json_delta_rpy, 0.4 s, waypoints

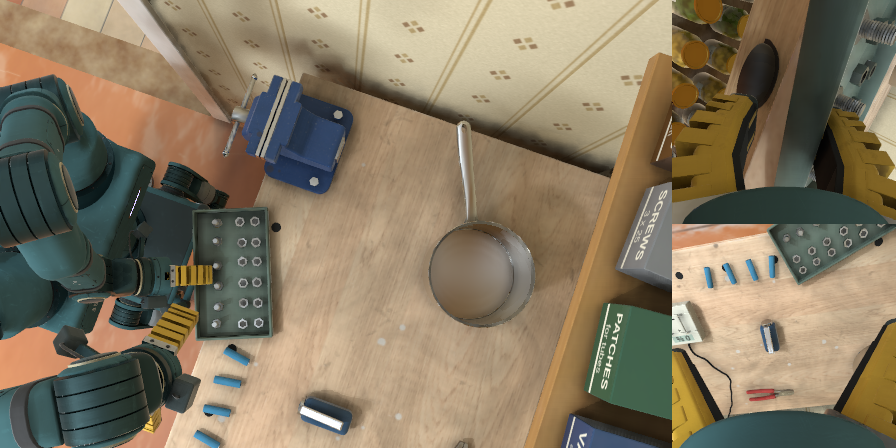R 459 -74 1265, 0 0 -100, 0 100 0, 87. L 370 8 877, 73 29 -62, 57 22 79, 36. Camera 618 101 1985, -3 7 -100, 94 34 -1

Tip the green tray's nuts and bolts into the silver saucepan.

{"right": {"position": {"x": 0.0, "y": 0.1, "z": -0.3}}, "left": {"position": {"x": 20.4, "y": 7.9, "z": -0.9}, "rotation": {"roll": 5.6, "pitch": -14.2, "yaw": -0.7}, "grip": 0.31}}
